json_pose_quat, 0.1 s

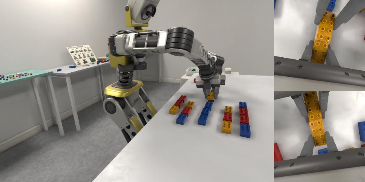R 433 33 40, 17 33 -93, 99 -8 15, 31. L 439 94 19, -3 -47 -88, -100 6 0, 31. Base. Camera 476 -887 373, -45 84 -31, 89 45 -7
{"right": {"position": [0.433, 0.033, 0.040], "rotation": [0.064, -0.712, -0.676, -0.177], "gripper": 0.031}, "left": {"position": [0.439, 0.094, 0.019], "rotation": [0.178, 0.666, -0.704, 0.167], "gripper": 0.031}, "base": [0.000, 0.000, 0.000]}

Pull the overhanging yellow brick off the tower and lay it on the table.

{"right": {"position": [0.430, 0.033, 0.046], "rotation": [0.009, -0.697, -0.680, -0.225], "gripper": 0.021}, "left": {"rotation": [0.177, 0.667, -0.704, 0.166], "gripper": 0.021}}
